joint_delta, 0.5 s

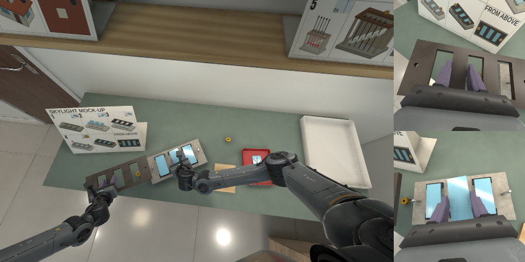R joints 32 18 -94 82 21 -60 -109, 446 -3 110, 65 5 -76, 9 -100 1, 49. L joints 65 51 -139 95 25 -42 -76, 460 336 132, 70 1 -71, 2 -100 0, 38. Torso joints 666. Base. Camera 215 -21 975, 37 -14 -92, -36 -93 0

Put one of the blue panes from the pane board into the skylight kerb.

R484428502370513532537490 L501502500501502503500490 B500500500
